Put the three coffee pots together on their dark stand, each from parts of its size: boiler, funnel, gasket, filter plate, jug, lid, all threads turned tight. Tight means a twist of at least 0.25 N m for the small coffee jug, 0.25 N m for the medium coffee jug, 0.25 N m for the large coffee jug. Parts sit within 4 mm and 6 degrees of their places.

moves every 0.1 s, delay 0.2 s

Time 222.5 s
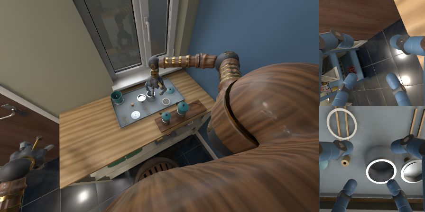C556 R493678404501600499404501527093t500444679i556500679m500556679r444500679e589585372 L315675275437571532567529568090t500555679i554500679m500445679r446500679e388638153 E471557

R484507512e480506504
R493503506
hold
R502499499501500501500
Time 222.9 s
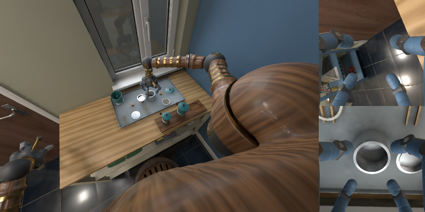C556 R485682410501600499404501527093t500444679i556500679m500556679r444500679e581588374 L315675275437571532567529568090t500555679i554500679m500445679r446500679e388638152 E471557

hold
R501501500
R501507500
R502514500
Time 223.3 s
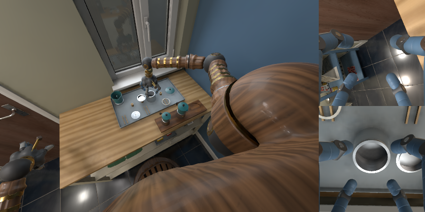C556 R485682410500600500404500527093t500444679i556500679m500556679r444500679e580588374 L315675275437570532567529568090t500555679i554500679m500445679r446500679e388638153 E471557

R502517499
R501516499
R501514500
R501513499
